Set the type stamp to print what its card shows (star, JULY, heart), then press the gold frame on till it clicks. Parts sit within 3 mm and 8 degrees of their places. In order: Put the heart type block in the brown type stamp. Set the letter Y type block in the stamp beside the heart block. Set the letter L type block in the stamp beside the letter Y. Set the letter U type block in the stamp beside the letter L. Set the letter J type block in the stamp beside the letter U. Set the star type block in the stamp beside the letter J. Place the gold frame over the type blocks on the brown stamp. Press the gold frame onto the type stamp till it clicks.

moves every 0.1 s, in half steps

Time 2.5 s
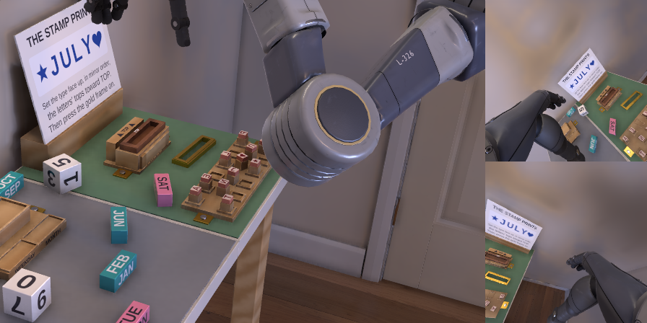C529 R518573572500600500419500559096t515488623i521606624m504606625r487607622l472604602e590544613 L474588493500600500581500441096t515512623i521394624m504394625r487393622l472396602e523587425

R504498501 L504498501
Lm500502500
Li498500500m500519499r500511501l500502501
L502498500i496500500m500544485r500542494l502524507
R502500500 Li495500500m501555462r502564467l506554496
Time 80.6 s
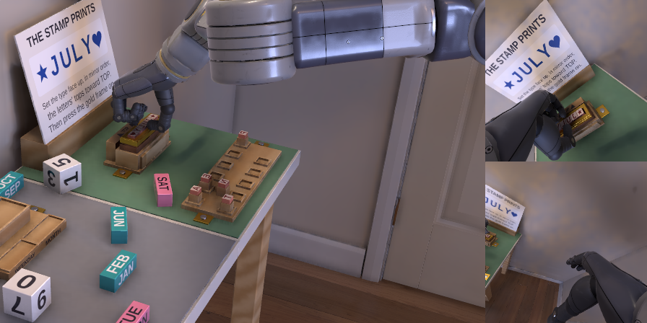C529 R549573593500600500419500559096t515488623i521606624m504606625r487607622l472604602e617554632 L469648536500600500593500464006t518469605i518439606m506456574r490460566l479461559e505574451

L502512498i499497502
L504516499t500502502i499496503
L504518499
L504520497t500502503
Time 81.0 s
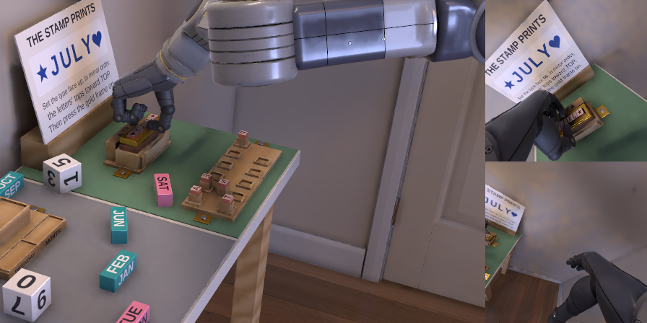C529 R549573593500600500419500559096t515488623i521606624m504606625r487607622l472604602e617554632 L469649536500600500593501464006t518469605i518438606m506456574r490460566l479461559e505575451

L504522497i499495504
L504526497
L504528497t499503504i498494505
L504530497e499508504
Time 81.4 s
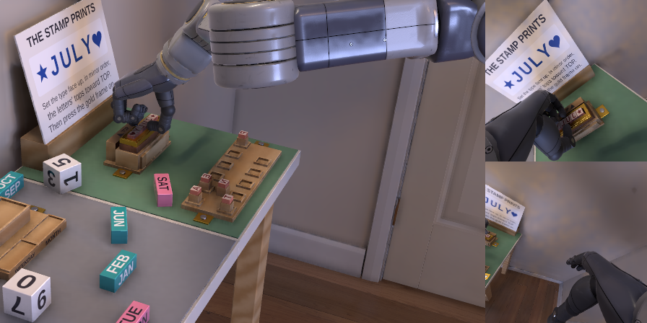C529 R550573593500600500419500559096t515488623i521606624m504606625r487607622l472604602e617554632 L469649536499600501593501464006t517469605i518438606m506456574r490460566l479461559e505575451

L502532498e498508509
L502534498i498493506
L502538498t500504505
L502540498i498492506
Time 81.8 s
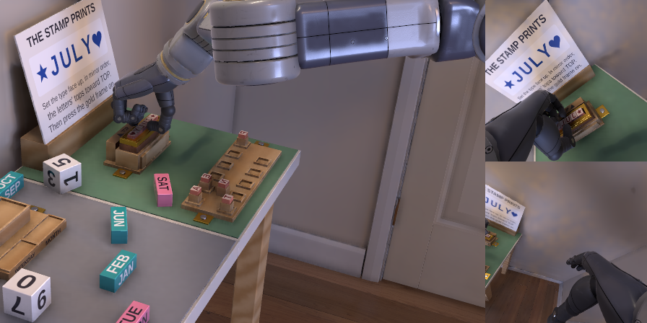C529 R550573593500600500419500559096t515488623i521606624m504606625r487607622l472604602e617554632 L469649536499600501593501464006t517469605i518438606m506456574r490460566l479461559e505575452

L502544498t500504506i498492507
L502546498
L502548498t500505506i498491507
L502550498t500505507
Li498490508
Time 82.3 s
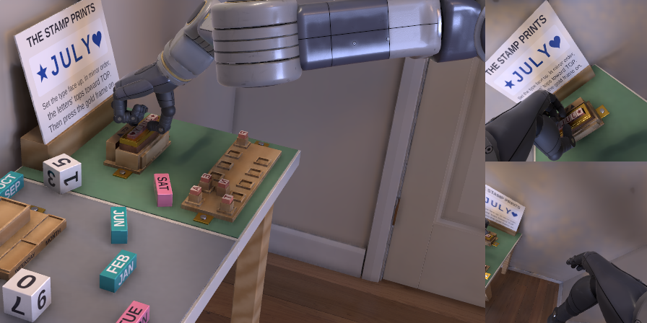C529 R550573593500600501419500559096t515488623i521606624m504606625r487607622l472604602e617554632 L469649536498600501593502464006t517468605i518438606m506456574r490460566l479461559e505575451

L502540498t500506507
L502526498i497489508
L502516498t500507507i497489508
L502504498
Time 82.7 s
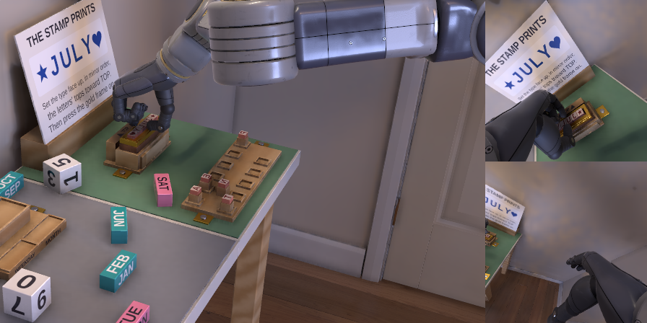C529 R549573593500600500419500559096t515488623i521606624m504606625r487607622l472604602e617554632 L469648536500600500593500464006t517468608i518438609m506456574r490460566l479461559e505575451

L502504498i497488506
L504506497t500507504i499496501
Lt501506503i502507495
Li502509494
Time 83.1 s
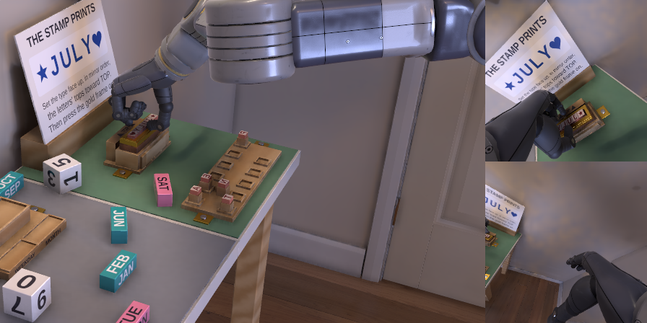C529 R549573593500600500419500559096t515488623i521606624m504606625r487607622l472604602e617554632 L469648536500600500593500464011t518470609i517432611m506456574r490460566l479461559e505574451

Lt500506502
Lt500512502i500497498
Lt499512501
Lt499512501
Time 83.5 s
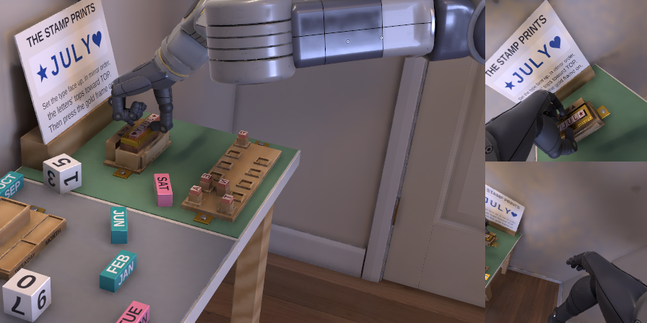C529 R549573593500600500419500559096t515488623i521606624m504606625r487607622l472604602e617554632 L469648536501600500593499464019t517477609i517432608m506456574r490460566l479461559e505574451

Lt499509500
Lt500498498
L502504500t500494498
L502508500e498498502
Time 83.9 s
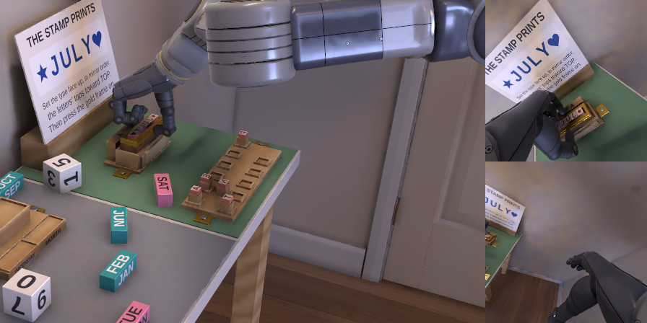C529 R549573593500600500419500559096t515488623i521606624m504606625r487607622l472604602e617554632 L470650536501600500593499464019t517478607i517431608m506456574r490460566l479461559e505575451

Lt500496499
hold
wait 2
Lt500497500i500505500
hold
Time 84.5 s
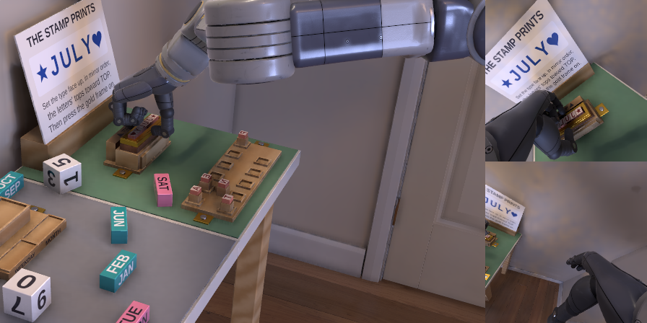C529 R549573593500600500419500559096t515488623i521606624m504606625r487607622l472604602e617554632 L470650536500600500593499464016t517475607i517432608m506456574r490460566l479461559e505574451

Lt500502500i501505500
Lt500500499i500501499
Lt500496498i500503498m500500498r500500498l500500498
Lt501493497i501505497m500500497r500500497
L502498500t501494498i501504498m500500497l500500497
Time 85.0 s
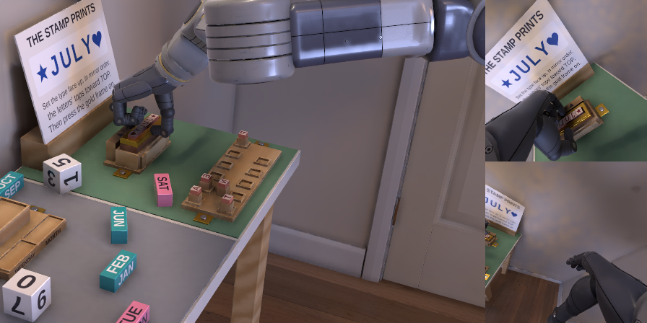C529 R549573593500600500419500559096t515488623i521606624m504606625r487607622l472604602e617554632 L470650536501600500593499464015t517474606i517434608m506456572r490460565l479461558e505574451

L502494500t501493498i501507498m500500497r500500497
L502490502502500502500m500500497r500500497l501500498
Lm500500497r500500497l501499498
hold
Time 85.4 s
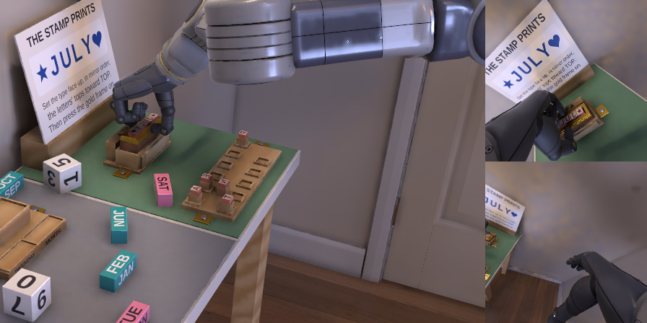C529 R549573593500600500419500559096t515488623i521606624m504606625r487607622l472604602e617554632 L470649536500600501593500464014t517474607i517434608m506456569r490460561l479460555e505574451

L502496500m500500497r500500497l500500498
hold
Li501507496m500500497r500499497l500500498
hold
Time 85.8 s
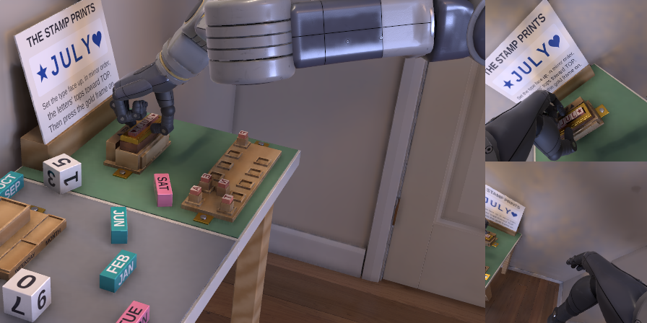C529 R549573593500600500419500559096t515488623i521606624m504606625r487607622l472604602e617554632 L470649536500600501593500464014t517474607i517434608m506456565r491459558l479460553e505574451

Lm500499498l500499498
L502500500498500500500m500499498r499499499
L502502500
hold
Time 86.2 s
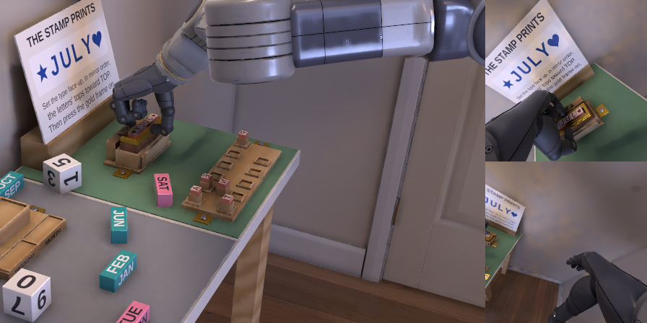C529 R549573593500600500419500559096t515488623i521606624m504606625r487607622l472604602e617554632 L470649536500600500593500464015t517474607i517434608m506455563r490458557l479459551e505574451

Li501507497r500499499l500499499
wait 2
Lt500496498i501505498
Lt500499500i500501500
Lt500501500i500499500
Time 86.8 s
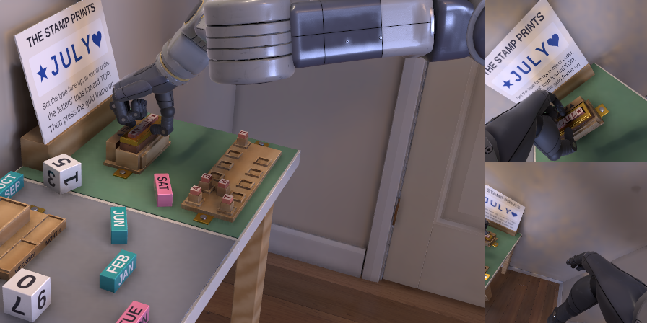C529 R549573593500600500419500559096t515488623i521606624m504606625r487607622l472604602e617554632 L469649536500600500593500464015t517474607i517434608m506455563r490457556l478458550e505574451

Lt500503500i500497500
Lt500505500i500496499
Lt500503500i500496500m500500502r500501502l500501501
Lt500501500m500501506l500502504
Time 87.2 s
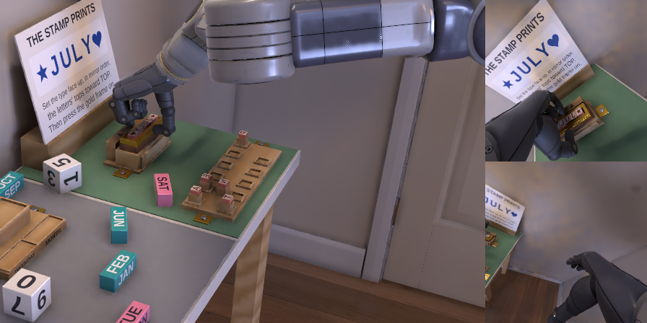C529 R549573593500600500419500559096t515488623i521606624m504606625r487607622l472604602e617554632 L470649536500600500593500464020t517478607i517430608m506455563r490458556l478458550e505574451

Lr500502506l501502506
L502494500t500499499m500500506r500501504l500500504
L504478499i500500499m500500506l500500502
L505458495r500500502l500500502
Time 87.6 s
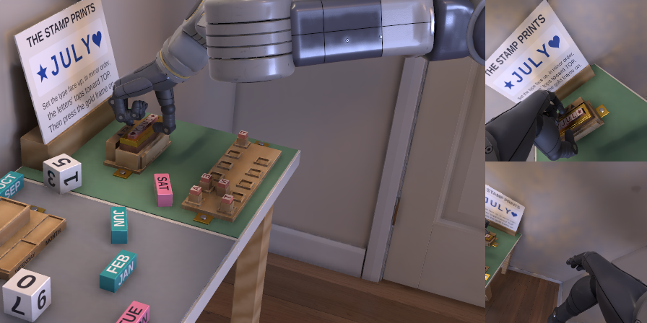C529 R549573593500600500419500559096t515488623i521606624m504606625r487607622l472604602e617554632 L470647536500600500593500464020t517478606i517429608m506456571r490459561l478460556e505573451

Re500500500 L511438484e507460482
L521426470r500500502e514450469
L532430453r500500502l501500502e526450452
L539440440r500500502
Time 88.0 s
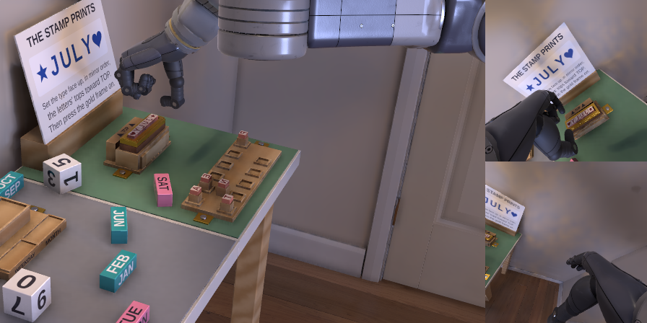C529 R549573593500600500419500559096t515488623i521606624m504606625r487607622l472604602e617553632 L474633530500600500593500464020t517477606i517429607m506456574r490460564l478460558e509563443

L541446439r500500502
L539452446r500500502l500501501
L529466460
L518478474
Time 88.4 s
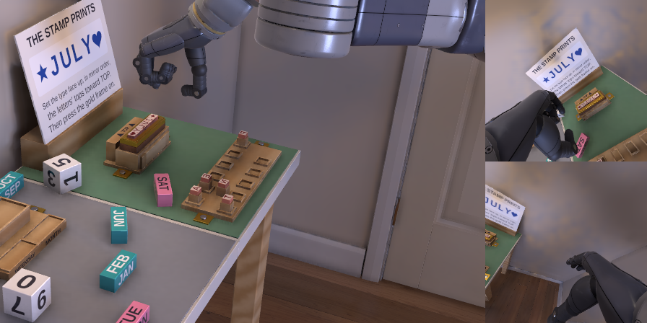C529 R549573593500600500419500559096t515488623i521606624m504606625r487607622l472604602e617554632 L481623518500600500593500464020t517477606i517429607m506456574r490460566l479461560e518557431

L508490488
Le501488504
hold
hold
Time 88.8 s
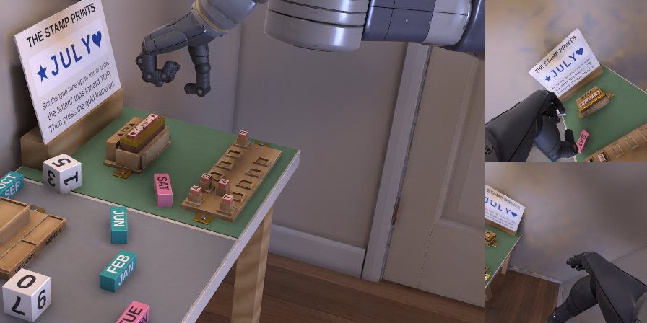C529 R549573593500600500419500559096t515488623i521606624m504606625r487607622l472604602e617554632 L482622517500600500593500464020t517477606i517429607m506456574r490460566l478461560e519555430

hold
hold
hold
hold
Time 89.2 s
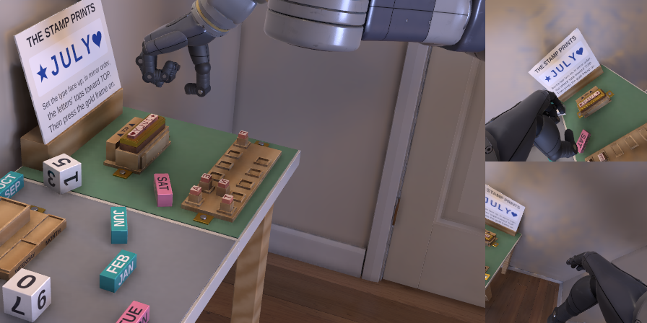C529 R549573593500600500419500559096t515488623i521606624m504606625r487607622l472604602e617554632 L482622517500600500593500464020t517477606i517429607m506456574r490460566l478461560e519555430

hold
hold
hold
hold
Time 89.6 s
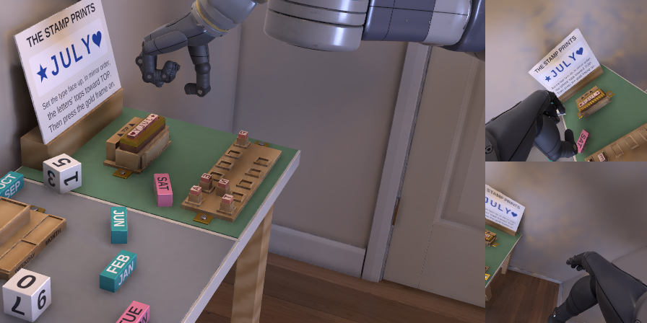C529 R549573593500600500419500559096t515488623i521606624m504606625r487607622l472604602e617554632 L482622517500600500593500464020t517477606i517429607m506456574r490460566l478461560e519555430

done
